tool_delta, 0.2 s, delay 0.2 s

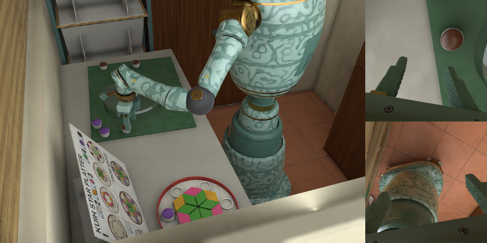R 220 1041 1617, -1 100 -1, 56 1 83, 110. L -200 937 1027, 1 100 -1, 19 1 98, 55. Base. Camera 1034, 0 67 74, 100 0 0

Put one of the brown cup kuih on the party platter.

R500500500500500500500 L529543518499501500500 B500500500
